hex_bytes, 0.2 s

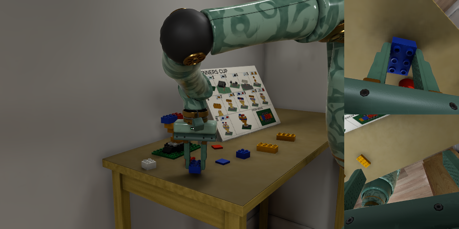R 535 -54 1380, 0 100 0, 81 0 58, 110. L 57 301 812, -1 100 0, -97 -1 22, 30. Base. Camera 1134, 0 19 98, 100 2 0

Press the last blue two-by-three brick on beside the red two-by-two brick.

8008008008008008000007A07F7720809814857FFF800800800
